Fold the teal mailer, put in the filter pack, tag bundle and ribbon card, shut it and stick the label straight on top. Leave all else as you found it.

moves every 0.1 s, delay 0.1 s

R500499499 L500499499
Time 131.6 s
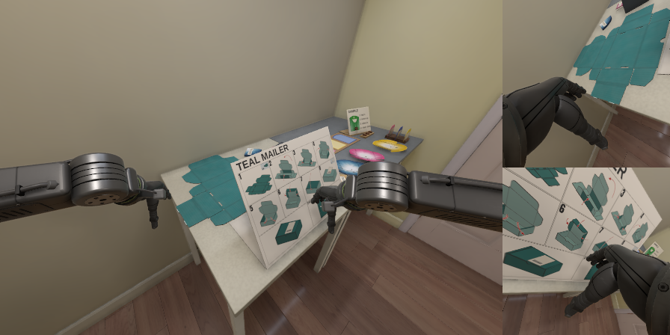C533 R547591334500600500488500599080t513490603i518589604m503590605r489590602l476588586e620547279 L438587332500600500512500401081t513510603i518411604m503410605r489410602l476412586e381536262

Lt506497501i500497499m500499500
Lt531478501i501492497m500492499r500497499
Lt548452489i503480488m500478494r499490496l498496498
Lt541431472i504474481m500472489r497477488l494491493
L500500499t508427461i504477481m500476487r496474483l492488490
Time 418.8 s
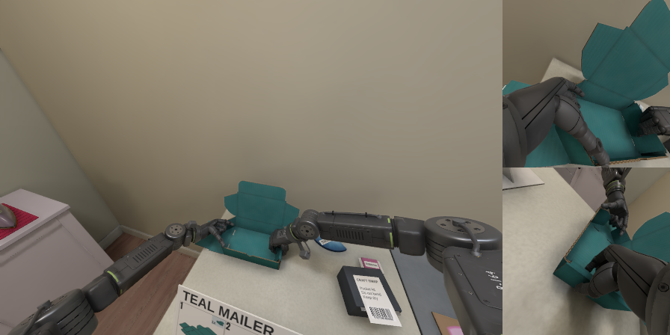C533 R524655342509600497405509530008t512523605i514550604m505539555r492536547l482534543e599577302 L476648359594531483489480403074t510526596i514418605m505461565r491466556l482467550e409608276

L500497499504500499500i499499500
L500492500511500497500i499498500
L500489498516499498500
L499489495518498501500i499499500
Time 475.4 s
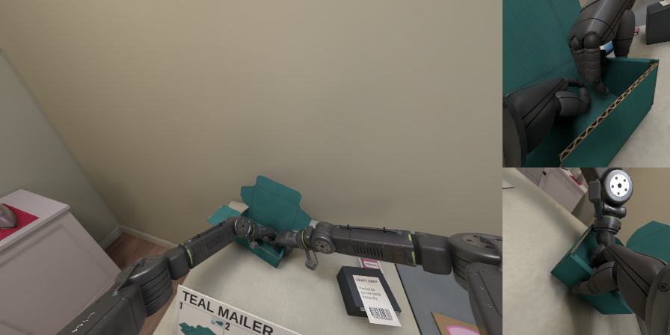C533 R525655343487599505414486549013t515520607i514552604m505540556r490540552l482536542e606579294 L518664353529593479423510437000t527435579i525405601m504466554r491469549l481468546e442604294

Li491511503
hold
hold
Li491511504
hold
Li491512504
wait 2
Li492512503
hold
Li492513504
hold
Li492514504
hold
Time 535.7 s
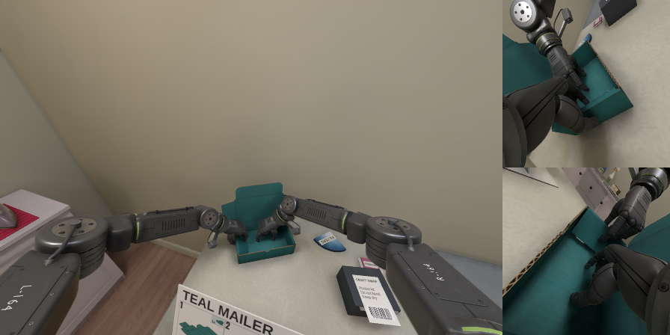C533 R513660359499600500401499488034t513507604i513570605m505536562r492534555l482531546e577588311 L485653352502600501406502465014t513478604i513439605m505463559r492466553l482467548e414577299

L497501500496497510500
L496502500497501508500
L495502500498505505500t500498500i501508499e507498503
L495502500499505502500t500498500
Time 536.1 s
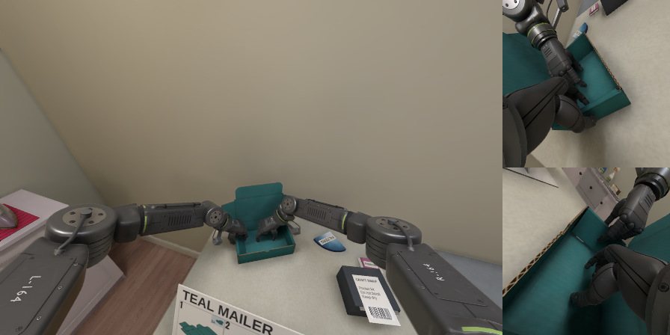C533 R513660359499600500401499488034t513507604i513571606m505536562r492534555l482531546e576588311 L484653352490599496407490464011t513475603i513440605m505463558r492466553l482467548e419572302

L496501500500503500500
L496500499502501495500t500499500
L496498499503501490500
L496498498504500485500
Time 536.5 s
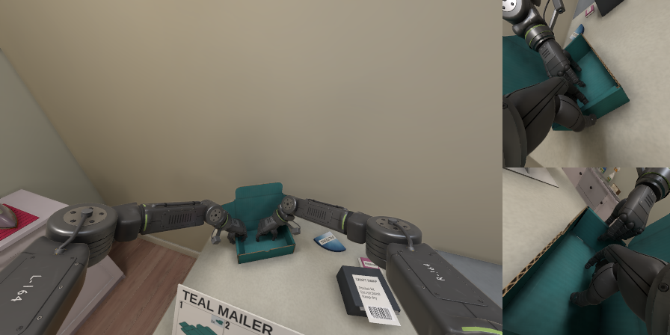C533 R513660359499600500401499488034t513507604i513571606m505536562r492534555l482531546e576588311 L484653352492600498406492467009t513473603i513440605m505463559r492466553l482467548e419572302

L496498498505500482500t500498500i501509499
L496498498506500480500
L495498499506500481500t500498500i501509498
L496499500505500486500t500496499i500510497l500499499
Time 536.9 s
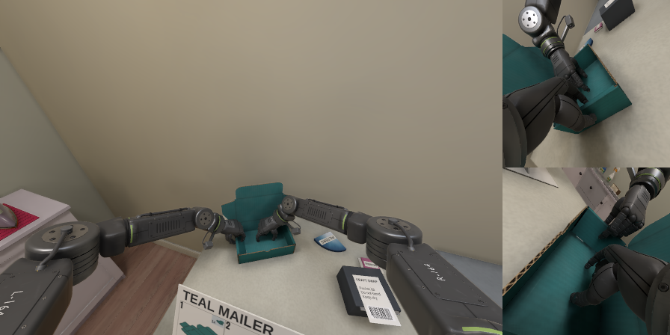C533 R513660359499600500401499488034t513507604i513570606m505536562r492534555l482531546e577588311 L484652352512599504406512467007t513473603i513442606m505463559r492466553l482467548e412579296

Lt501494498i501511497r500500499
L498500500t500494498i501512497m500500499
Lt501493498i502513497
Lt501492498r500499499l500500499
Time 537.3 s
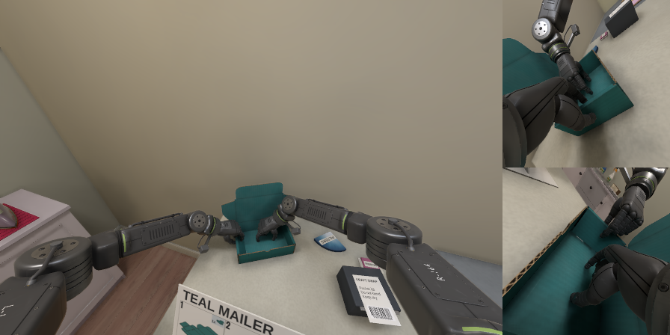C533 R513660359499600500401499488034t513507604i513570606m505536562r492534555l482531546e577588311 L484652352520598507408521468005t513471603i513444605m505463559r492466552l482466547e408585292

Lt501491497i502514496m500500499
Lt501489496i502515495
Lt501488496i502516495m500500499r500500499
R499506498 Lt501488496i502517494
R500499498 L500500500499500503500t501486495i502518493m500500499r500500499l500500499
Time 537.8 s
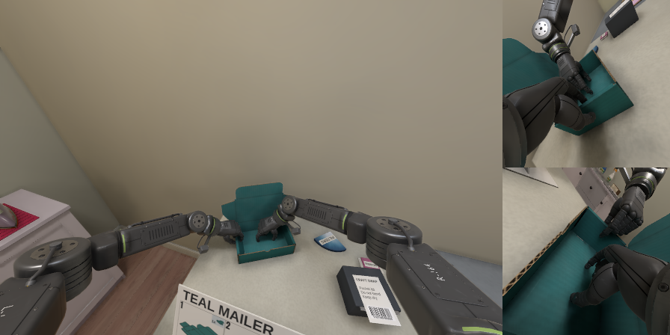C533 R513660359499600500401499488034t513507604i513570606m505536562r492534555l482531546e577588311 L484652352520598507408522468003t513470603i514446605m505463557r492465551l482466546e408586292

R500492498500500499500 L500501500498500506500t502485494i503520492
R498491495498503504500 L500501500498500506500t501484493i503521492r500500499
R496494490496506510500 Lt502483493i503521492m500500499
R494500485494509514500 Lt502481492i504522491
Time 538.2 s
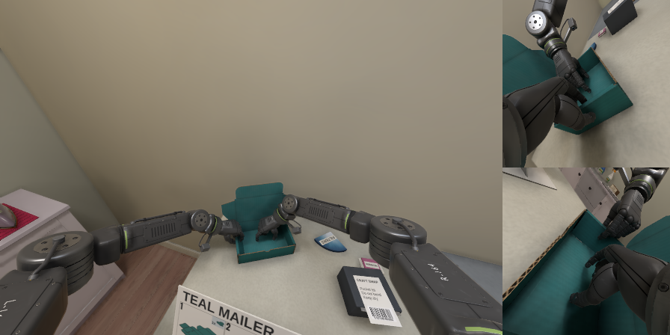C533 R513658358498600499401497490037t513506605i514574606m505536562r492534555l482531546e579587310 L484652351515599505407516468002t513470603i513446605m505463557r492465550l482466545e409583293

R493503485494509515500 Lt503480492i504523491r500499499l500499499
R495502490495507510500 Lt503479491i504524490
Lt503478490i504525489m500499499
R499501497499501502500 Lt502477489i502526488r500500499
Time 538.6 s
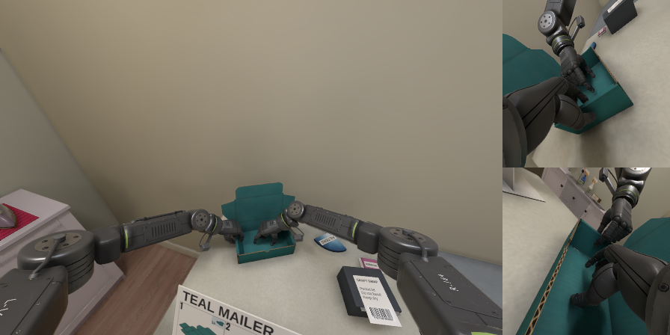C533 R511659354483598493402483500038t512505604i514574606m505536562r492534555l482531546e583592306 L484652352515599505407516467002t514469603i516446605m505463556r492465549l482465545e409582293

R500501498 Li503527487
Lt504475488i505528487m500500499
hold
Lt505473486i506529485l500500499
Rt512506501i501508499m500500505r500500501 Lt505472485i506530485m500500499r500499499
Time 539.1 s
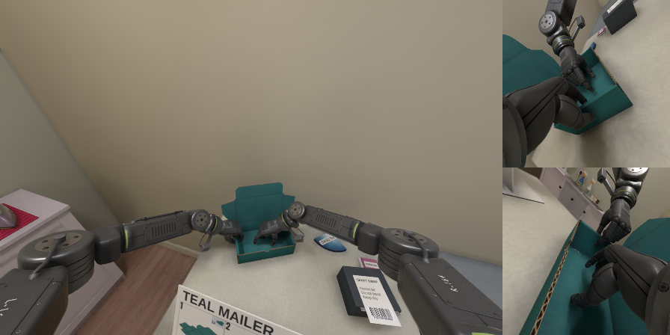C533 R511659354482598493402482500037t512505604i514574606m505536562r492534555l482531546e583592305 L484652351515599505407516468002t513469603i513447605m506462554r492465549l482465544e409582294

Rt536525496i503524493m499509527r500500514l501499503 Lt505471484i506531484
Rt548546482i506534485m497545543r497522540l498504527 Li507532483
Rt534560467i507533480m498582523r494565539l490533542
Rt499560461i506522484m500580494r494586508l487567525
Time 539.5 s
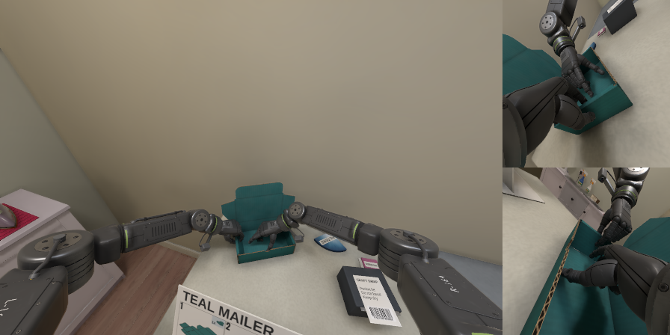C533 R511659354482598493402482500033t556537596i518603596m503562603r490543587l480530563e583592305 L484652351515599505407516468002t513469603i513447605m506462553r492464548l481465544e409582294

Rt485540472i503510491l486566498
Rt486520485i501504495m501510493r500519490l491531490
Rt495504498i501498501m500493506r501501499l498507495
Rt497494508i502491508m500457518r502476513l500494504
